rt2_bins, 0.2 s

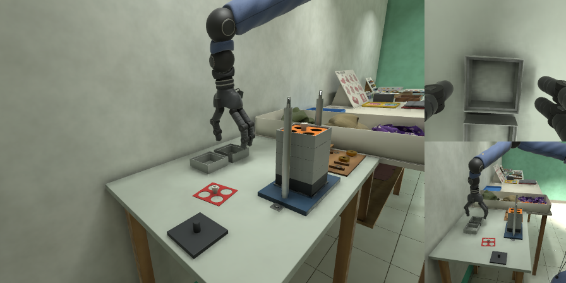R 850 -402 71, -6 -9 -99, -89 46 1, 109, tips 0 -67 177, 15 65 178, -15 65 178. Camera 657 305 286, 34 -90 -29, -94 -33 -6

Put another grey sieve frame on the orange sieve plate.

0 128 128 126 128 128 128 75 128 130 128 128 126 128 128 127 128
